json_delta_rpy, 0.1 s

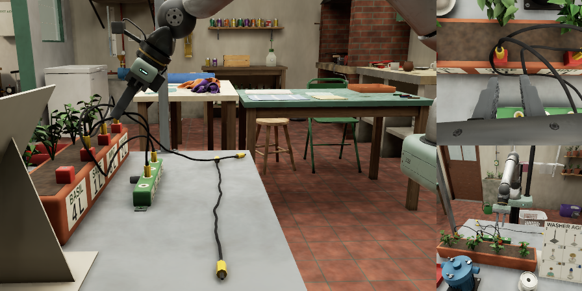R 766 -21 187, 57 -1 -82, 8 -99 7, 26. Base. Camera 579 821 316, -2 -97 -24, -100 3 -1

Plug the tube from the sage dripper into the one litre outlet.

{"arm": {"position": {"x": -14.8, "y": -14.8, "z": -4.3}, "rotation": {"roll": -1.6, "pitch": 4.1, "yaw": 1.4}}}
